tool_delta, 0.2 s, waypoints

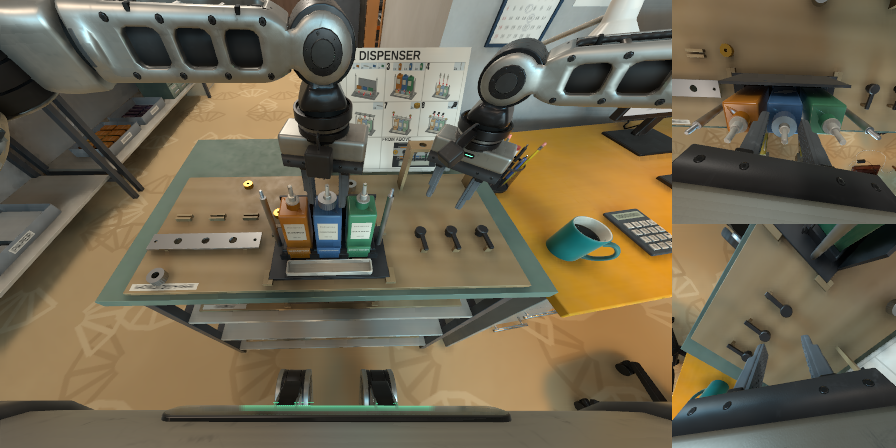R 215 311 313, 0 100 0, -82 0 57, 47. L -15 271 270, 0 100 -1, 99 0 -17, 41. Base. Head 0 52. Camera 433, 0 79 62, 100 0 0

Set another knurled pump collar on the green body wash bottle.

R495581516500500462500 L517480448500500463507 B500500500 E501500
